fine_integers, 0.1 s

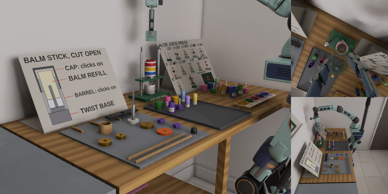R 657 202 330, 0 1 -100, 65 -76 0, 53. Base. Camera -401 1438 441, 64 -72 -26, -75 -66 1
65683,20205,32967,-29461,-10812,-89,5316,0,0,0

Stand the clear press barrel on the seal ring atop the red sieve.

65957,20047,32067,-29461,-10812,-92,4714,0,0,2
